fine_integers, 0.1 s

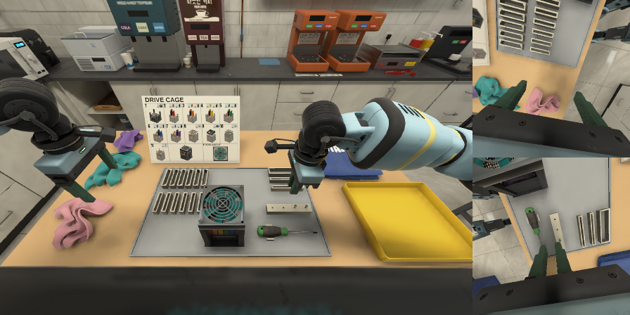R 380 -160 196, 0 1 -100, 100 -2 0, 17. L 366 347 244, 0 1 -100, -100 1 0, 93. Base. Head 0 46. Camera 117 0 586, 69 0 -72, 0 -100 0
37978,-16042,19627,-22372,-21952,-116,1678,36618,34724,24373,-22096,22286,145,9308,0,0,0,18,8031

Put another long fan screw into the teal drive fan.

39033,-18671,16496,-17476,-26146,-83,1678,36627,34720,24448,-22090,22279,141,9308,2,-2,1,35,8026
